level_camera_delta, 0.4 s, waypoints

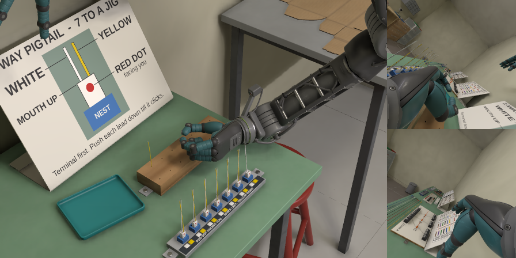R -309 536 898, -27 91 -31, -61 -41 -68, 96, tips 15 -12 123, 21 106 124, 4 106 125, -13 107 122. L -40 842 975, -100 -1 8, 8 12 99, 6, tips 17 -32 106, 18 -62 108, 6 -44 74, -10 -40 66. Base. Camera 941, -1 64 77, 100 1 0

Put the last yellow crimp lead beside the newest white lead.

R500500500t500500500 L445503473500500500501t500500500i499500500m500500500r500500499 B500500500
